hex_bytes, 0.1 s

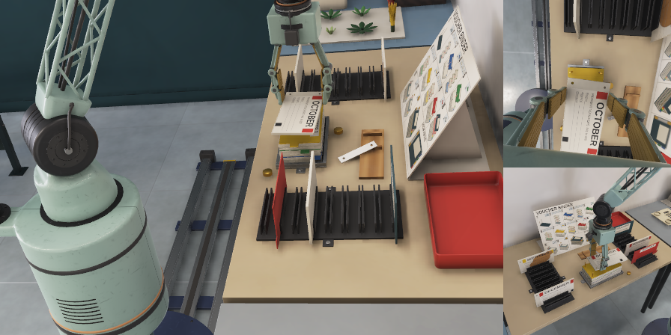R 26 812 1517, 1 100 0, 97 -1 -22, 104. Camera 942, -8 56 83, 99 13 0

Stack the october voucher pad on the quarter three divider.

8037EF80A8027FD7BF7A5
